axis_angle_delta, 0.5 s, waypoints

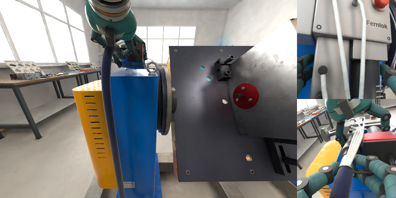R 532 95 1107, 91 25 -32, 20 -96 -17, 15, tips 0 -17 145, 12 18 146, -12 13 146. L 670 72 1079, 33 -20 -92, 4 -97 23, 99, tips 0 58 145, 12 -58 147, -12 -57 147. Base. Head 0 20. Camera 202 0 1067, 94 0 -34, 0 -100 0

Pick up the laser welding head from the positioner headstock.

right position: -0.2 0.0 0.3; rotation: -0.56 -0.43 0.71 0.9; gripper: 0.1; thumb: 0.0 2.2 -1.1; index: 0.0 -1.9 -0.7; middle: 0.0 -1.8 -0.8
left position: -0.2 0.0 -1.7; rotation: -0.16 -0.90 0.40 0.1; gripper: 9.9; thumb: 0.0 0.0 0.0; index: 0.0 0.0 0.0; middle: 0.0 0.0 0.0
base: 0.0 0.0 0.0
